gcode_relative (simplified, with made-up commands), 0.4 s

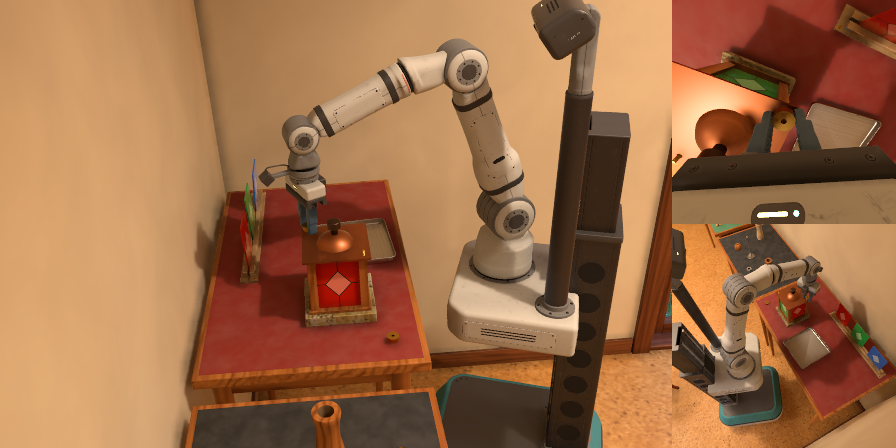R 476 255 185, 1 0 -100, 73 -69 1, 26. Base. Camera -48 1533 997, 29 -81 -51, -95 -30 -6

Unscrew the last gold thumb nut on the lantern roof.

G91 G1 X-0.3 Y0.1 Z0.6 A0.0 B0.0 C18.5 S16.0
